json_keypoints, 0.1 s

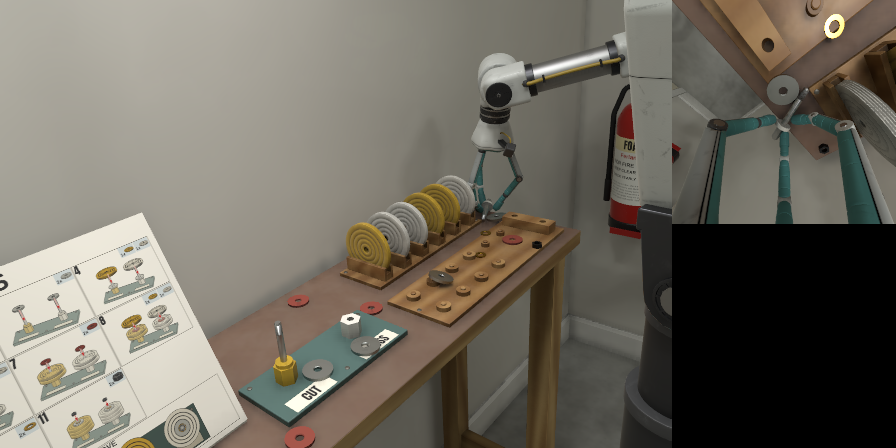R 573 -438 8, 15 -7 -99, 87 49 10, 23, tips 0 -20 199, 16 10 199, -12 8 200. Base. Camera -158 565 515, 72 -57 -39, -65 -75 -10
{"arm": {"points": [554.8, -429.9, 126.2, 554.5, -448.7, 5.8, 591.6, -428.0, 10.0], "thumb": [0.0, -20.2, 199.2], "index": [16.4, 9.6, 199.5], "middle": [-11.8, 7.6, 200.2]}, "base": [0.0, 0.0, 0.000]}

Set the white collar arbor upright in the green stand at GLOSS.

{"arm": {"points": [553.9, -430.0, 132.6, 555.2, -447.9, 12.3, 589.1, -429.0, 16.2], "thumb": [0.0, -20.7, 199.2], "index": [16.7, 9.7, 199.4], "middle": [-5.8, 3.6, 199.2]}}
